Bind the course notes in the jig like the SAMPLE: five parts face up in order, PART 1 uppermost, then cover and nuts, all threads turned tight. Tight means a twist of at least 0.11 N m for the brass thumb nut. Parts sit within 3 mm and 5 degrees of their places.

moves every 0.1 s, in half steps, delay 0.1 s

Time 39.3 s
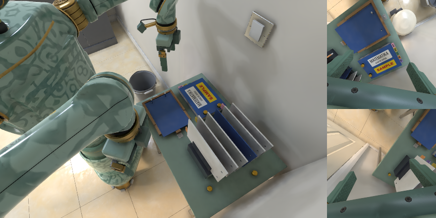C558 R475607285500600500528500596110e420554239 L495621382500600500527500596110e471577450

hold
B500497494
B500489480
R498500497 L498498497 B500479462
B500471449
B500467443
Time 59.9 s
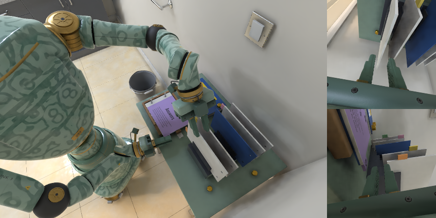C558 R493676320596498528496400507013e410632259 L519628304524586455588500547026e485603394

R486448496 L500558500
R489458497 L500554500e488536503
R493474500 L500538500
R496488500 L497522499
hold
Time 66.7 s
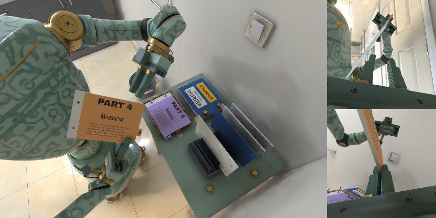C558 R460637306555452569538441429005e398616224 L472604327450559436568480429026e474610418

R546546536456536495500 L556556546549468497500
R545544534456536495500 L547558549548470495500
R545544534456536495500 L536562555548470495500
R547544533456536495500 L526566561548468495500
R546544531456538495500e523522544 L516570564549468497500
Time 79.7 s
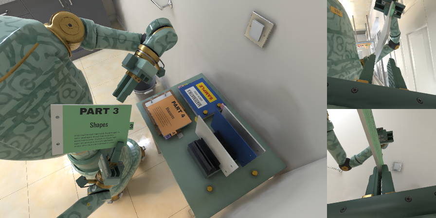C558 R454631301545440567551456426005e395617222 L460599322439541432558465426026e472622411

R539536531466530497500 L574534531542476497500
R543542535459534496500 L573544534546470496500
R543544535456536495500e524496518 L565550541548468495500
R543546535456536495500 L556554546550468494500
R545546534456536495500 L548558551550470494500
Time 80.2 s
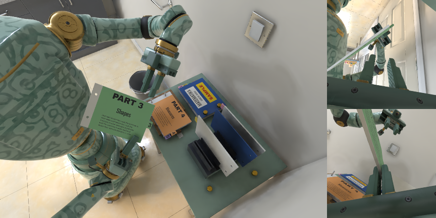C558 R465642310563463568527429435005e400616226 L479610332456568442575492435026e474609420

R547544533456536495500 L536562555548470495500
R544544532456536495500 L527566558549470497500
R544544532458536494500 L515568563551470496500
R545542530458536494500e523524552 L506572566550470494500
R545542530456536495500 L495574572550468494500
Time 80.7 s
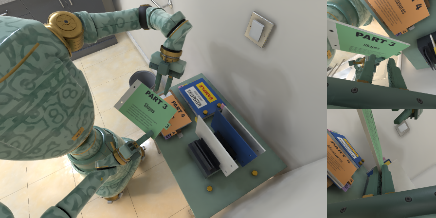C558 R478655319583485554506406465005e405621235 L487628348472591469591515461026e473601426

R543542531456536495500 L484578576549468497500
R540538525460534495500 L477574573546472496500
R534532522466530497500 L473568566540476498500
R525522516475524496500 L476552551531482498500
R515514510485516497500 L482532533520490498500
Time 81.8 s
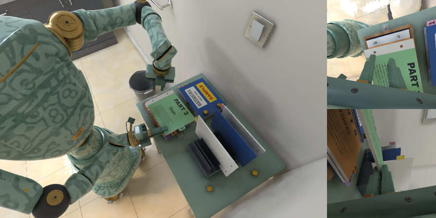C558 R490667327597498525496400508005e411630257 L480651370479597509598521499026e468599433

R496500505
R493504511
R488506519
R486508524
R487508521
R490504515
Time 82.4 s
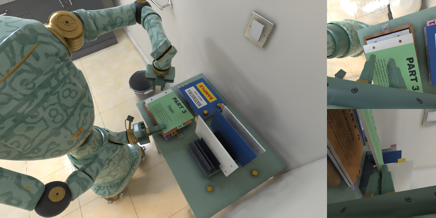C558 R488668330597498525496400508005e410632260 L480651370479597509598521499026e468599433

R495504507
R498508501
R499512498
R499512498
R498508501
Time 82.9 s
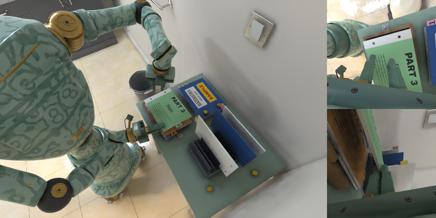C558 R487671332597498525496400508005e409634262 L480651370479597509598521499026e468599433

hold
hold
hold
R500504500 L506494490496496498500
R500510500 L515486478490492494500
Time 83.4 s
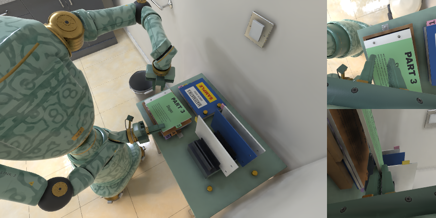C558 R487672332597498525496400508005e409635263 L480651370480598508598521499026e468599433

R500516500 L532474459482484489500
R498520501 L545464442475476484500e507508489
R498514501 L557454426467468480500e508512486
R499506498500500500510 L564446415464464477500
R499502498500500500508 L569442412461462476500
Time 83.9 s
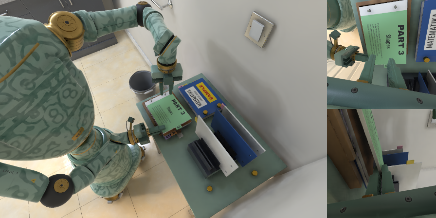C558 R487676333597498525495400508005e408636265 L492642355494599484598509517026e469600431

L569442412461464476500
L570446413465468476500
L570454413470472480500
L569468412479480487500
L569480412488490491500
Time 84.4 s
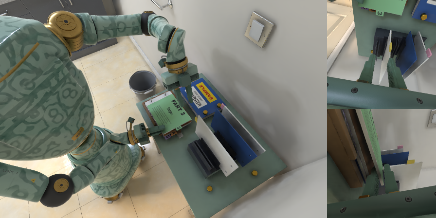C558 R487676333597498525496400508013e408636266 L511629331520588457590501544026e475604420

R501498495 L567490415494496494500
R506498487 L561498421
R515498470 L547500438
R522498458 L534498455
R523498459 L520498475
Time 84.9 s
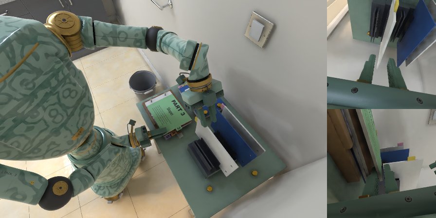C558 R489676328597498525496400508013e408635264 L527627311524586455589500547026e483607397

R518500467 L507500489
R510498481
R502498492
hold
R500500500
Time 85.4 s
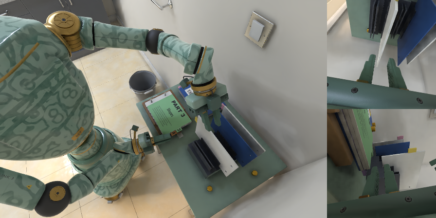C558 R493676322597498525495400508013e409633260 L529627309524586455589500547026e484607393

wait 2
R496490500e506490494 L498508501
R493478500 L498520501
R489460497 L498540501e491528501
R486446496 L500554500
R486448496 L499560498
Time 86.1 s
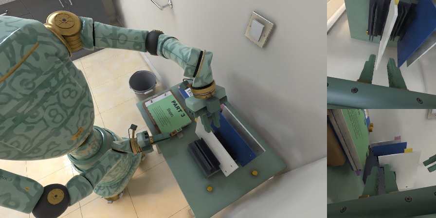C558 R491672322597498525496400508013e410631256 L529632309524586455588500547026e483610394

R489458497 L498554501500498500500
R493474500 L498538501
R497488502 L500520500
hold
L498500501500500500474
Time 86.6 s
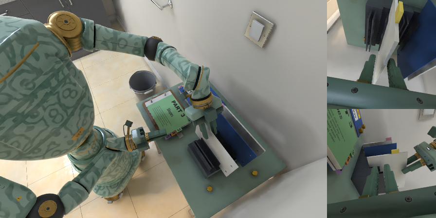C558 R489663321597498525496400508013e410627251 L529644309524586455588500547026e480616394

hold
hold
hold
R497498499 L497494499
R494498497504498500500 L497476499
R490494494510494501518 L498450501
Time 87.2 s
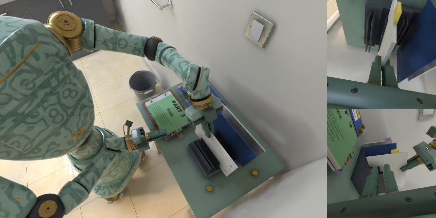C558 R489663321597498525495400508013e410627251 L529644309524586455588500547005e480616394

R482490489515486503500 L497418502
R475484484523480503500 L496394505
R468482481527478503500 L493384508
R465480479530476504500 L490388510497502499500
R465478479533474504500 L477400509495510499500
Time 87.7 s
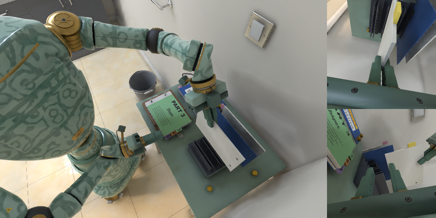C558 R484660318593495537498400491031e408624242 L528622310524586455588500547005e484605394

R463478480534472503500 L462418506491518496500
R462478478533472502500e482480462 L444446502485530495500
R462478478532474503500 L426470499480540493500
R464476477532474503500 L412488495476546491500
R464476477533472504500 L405496495476552491500e478552534
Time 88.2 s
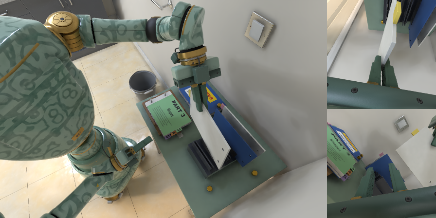C558 R474654312582484556508408462031e402619230 L516603311517580442596500527005e485599400

R461476476534472503500 L400500495476554491500
R463476475534474503500 L401500497474552492500
R463476475533474504500 L401500497474552492500
R463474475532474503500 L400498498473552490500
R462474474534474503500 L400498498473554490500
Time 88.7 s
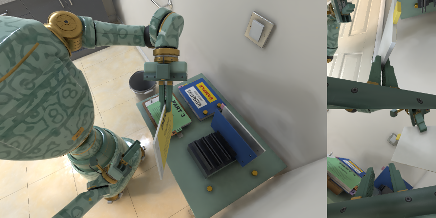C558 R464648305567468567524424439031e397617224 L490603310490563423598492481005e478612407

R462476474534472503500 L399500501474554492500e479550491
R462476474534472503500 L400500502474552492500e478550485
R463476473533474504500 L400498502474552492500e479544480
R463476473532476503500 L405498504476550491500e483538475
R465478476529478502500 L412500504477546492500
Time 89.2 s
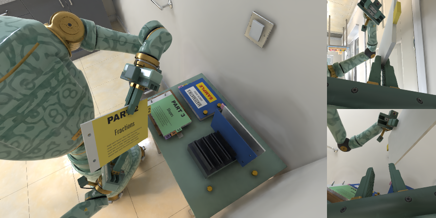C558 R454641297552449569543446427031e392618221 L463602311457547423577474441005e473624405

R476484482523482503500 L433500504483536494500
R483488487515486503500 L454500504488524495500
R492494493 L474500503492512498500
R496496498504498500500
R500498500502500499500 L497498499500502500500
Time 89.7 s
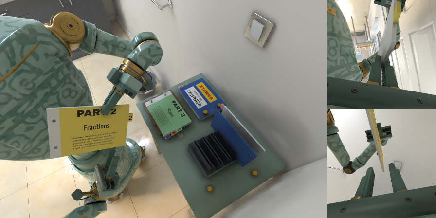C558 R448637293543438566555461426031e389620220 L447603312438540432556461427005e470630401

L499498498
hold
hold
R501494506 L501498502498500501500
R505486513
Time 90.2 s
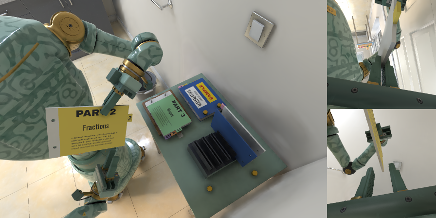C558 R448637293543437565555461426031e389621220 L447602311438540433555461426005e471630400

R513476523
R519470528e526486508
R517470529
R513476523
R507486512
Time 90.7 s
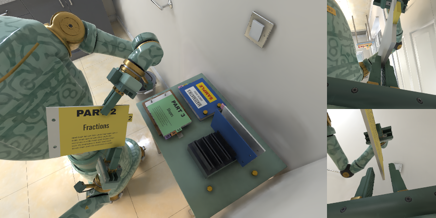C558 R451631299543437565555461426031e393618221 L447602312438540433555461426005e470630400

R500494504502500499500
hold
L498500501
hold
R498498501500500500470
hold
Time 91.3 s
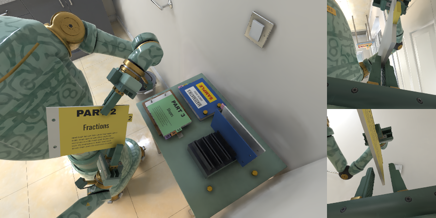C558 R452630300543437565555461426031e394618222 L447603312438540433555461426005e470630400

R500500500
hold
hold
hold
L498498501501500502521
hold
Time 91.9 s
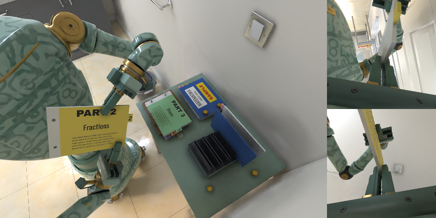C558 R452629300542437565555461426005e394618222 L447603312438540432555461426005e470630400

hold
hold
L503496505
L513490515
R501500502497502499500 L530482531502498499500
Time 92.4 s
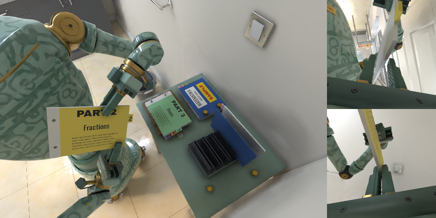C558 R452630300543437565555461426005e394618222 L448602312437539433555461426026e471630401

R503502505 L548476546
R509508511490508499500 L561482550509494499500
R519518517481516499500 L568498542521488500500e511456540
R529528522473522497500 L571518535531480498500e511452535
R539538531463530496500 L576536532542474497500e509448536
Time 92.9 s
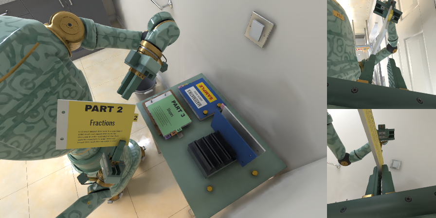C558 R456633303548443567548453426005e395617222 L463599324442547433560469426026e473620411

R544542537458534494500 L575546538546470496500e508446534
R546544536456536495500 L569552543548468495500e505452532
R545546534456536495500 L557558548551468496500
R545544534456536495500 L548560551551468496500
R545544534456536495500e521512532 L536562555548468495500
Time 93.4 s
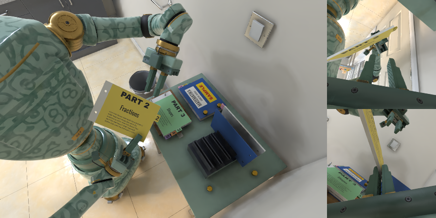C558 R468645312567468567522423440005e401617227 L481613335461576447579498439026e475607420

R546544531456538495500e522516538 L526566561548468495500
R546544531456538495500e520522544 L515570565549470497500
R546544531456536495500e520528551 L505574569549470497500
R545542530456536495500e521530560 L495578572549470497500
R542542529456536495500e520530567 L484580576549470497500
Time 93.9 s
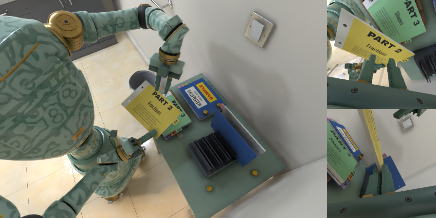C558 R481657321586489549502403474005e406623238 L486633352475594478593517469026e472601427

R538538526460534495500 L477574573546472496500
R534530522467530496500 L473566566539476496500
R524520514476522498500 L477550548529482497500
R514512508486514499500 L484528528518490499500
R506506503495506499500 L492512514509496499500
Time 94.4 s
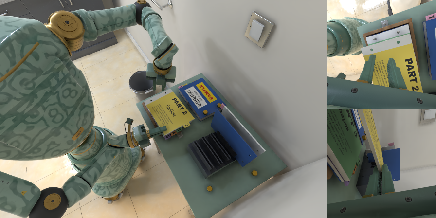C558 R490666327596498527496400506005e410630255 L481650369479598507598521497026e468600433

R503500501499502498500 L496504505
R500498500
hold
hold
R496500505
R493504511
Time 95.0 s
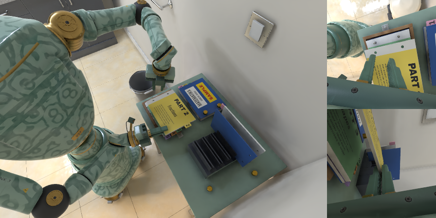C558 R490666327597498525496400508005e410630257 L480651370479597509598521498026e467600433

R488508519500498500500
R486510524
R487508521502498499500
R490506515
R495506507
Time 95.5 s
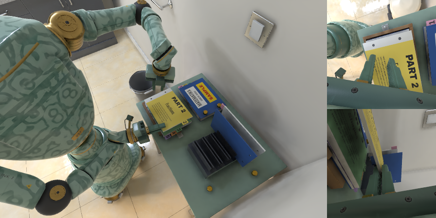C558 R487669332596498527495400508005e409633261 L480651370479597509598521498026e467600433

R498506504
R498510501
R499512498
R499510498
hold
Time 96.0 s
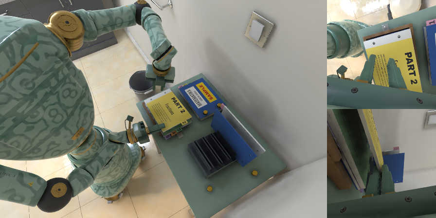C558 R487672332596498527495400508005e409634262 L480651370479597509598521498026e468600433

R498500501500500500500
hold
hold
R500506500 L509496492496496498500
R500512500 L527492482490490494500
R500514500 L553484467482482489500
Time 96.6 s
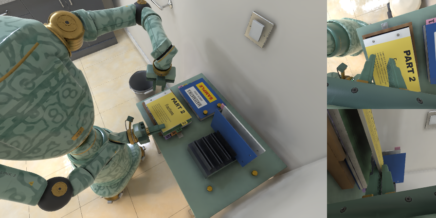C558 R487673333596498527495400508005e408635263 L482651368480598506598520500026e468600433

R500510500500500500510 L574476453475476484500
R499506498500500500508 L594470439467470480500
L606466432464466477500
L611464429460464475500e512528472
L614462430460464475500
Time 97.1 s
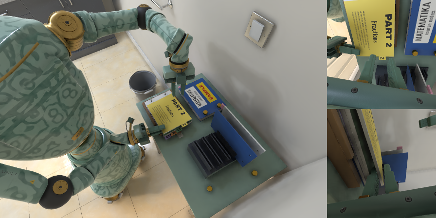C558 R487675332596498527496400508013e408636264 L505644354498597477597507523026e470602429

L613464432464466477500
L612468433469472479500
L606478436477480483500
R502498496 L602486441484486488500
R510498481 L597492444
